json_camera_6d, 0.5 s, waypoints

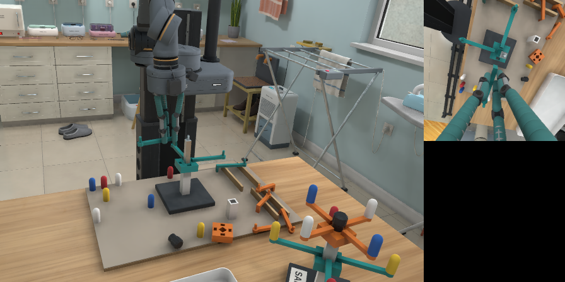R -122 -12 993, -2 90 43, 100 5 -7, 18. Base. Camera 1467, 9 -90 -43
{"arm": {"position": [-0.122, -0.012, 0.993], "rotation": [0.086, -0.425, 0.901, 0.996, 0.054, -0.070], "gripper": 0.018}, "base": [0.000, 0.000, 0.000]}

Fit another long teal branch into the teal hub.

{"arm": {"position": [-0.111, 0.030, 1.012], "rotation": [0.100, -0.409, 0.907, 0.995, 0.061, -0.082], "gripper": 0.009}, "base": [0.000, -0.001, 0.000]}
